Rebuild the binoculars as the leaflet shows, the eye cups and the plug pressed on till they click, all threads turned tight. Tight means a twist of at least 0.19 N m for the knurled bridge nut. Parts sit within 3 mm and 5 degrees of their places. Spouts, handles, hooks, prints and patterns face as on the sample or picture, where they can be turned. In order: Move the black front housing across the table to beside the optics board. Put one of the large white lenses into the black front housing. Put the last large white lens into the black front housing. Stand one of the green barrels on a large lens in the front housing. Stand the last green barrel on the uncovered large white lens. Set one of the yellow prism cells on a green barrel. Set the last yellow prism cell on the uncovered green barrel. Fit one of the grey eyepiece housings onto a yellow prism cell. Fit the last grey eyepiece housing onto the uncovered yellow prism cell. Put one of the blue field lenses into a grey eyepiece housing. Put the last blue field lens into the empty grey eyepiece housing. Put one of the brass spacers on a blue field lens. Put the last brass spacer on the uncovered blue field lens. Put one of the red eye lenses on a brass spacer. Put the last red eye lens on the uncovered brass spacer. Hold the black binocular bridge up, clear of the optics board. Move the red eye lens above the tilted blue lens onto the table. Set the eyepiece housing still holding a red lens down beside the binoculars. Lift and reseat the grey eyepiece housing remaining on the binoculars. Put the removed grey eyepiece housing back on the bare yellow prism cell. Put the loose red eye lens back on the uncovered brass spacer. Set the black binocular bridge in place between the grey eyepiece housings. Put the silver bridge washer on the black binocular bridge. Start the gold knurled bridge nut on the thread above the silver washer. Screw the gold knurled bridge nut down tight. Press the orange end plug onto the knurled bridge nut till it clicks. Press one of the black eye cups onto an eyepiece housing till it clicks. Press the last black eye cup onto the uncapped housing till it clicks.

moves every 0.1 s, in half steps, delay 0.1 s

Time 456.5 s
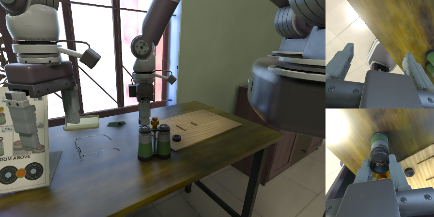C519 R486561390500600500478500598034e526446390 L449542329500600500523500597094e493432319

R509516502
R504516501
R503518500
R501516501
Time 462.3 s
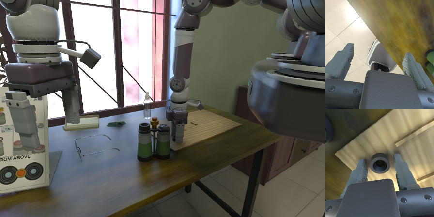C519 R516592421500600500478500598051e528466416 L449542329500600500523500597094e494432319

R500498500500500500490
R501496499500500500490
R503486500500500500490
R503472500
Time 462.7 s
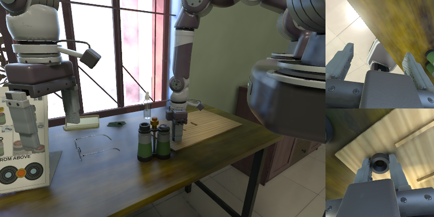C519 R516592421500600500478500598034e528466416 L449542329500600500523500597094e494432319

R501448501
R501426496
R492412479
R483408460
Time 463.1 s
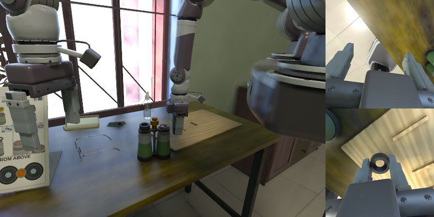C519 R516582421500600500478500598034e530457415 L449542329500600500523500597094e494432319

R475410444
R470418435
R466438428
R464456424
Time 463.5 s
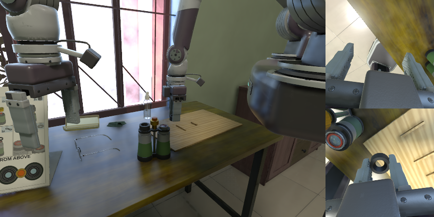C519 R511564410500600501478499598034e534441404 L449542329500600500523500597094e494432319

R467478429
R474496443
R486508465
R495514485
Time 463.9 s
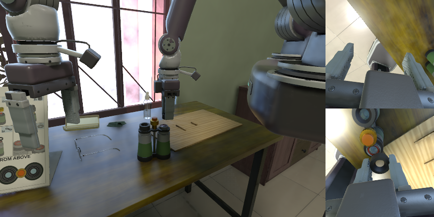C519 R504559396500600500478500598034e534438394 L449542329500600500523500597094e494432319

hold
hold
R500498500
hold
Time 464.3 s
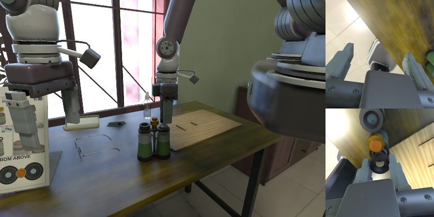C519 R504561394500600500478500598034e532440393 L449542329500600500523500597094e494432319

R500500500
R497504500
R494510500
R497516500
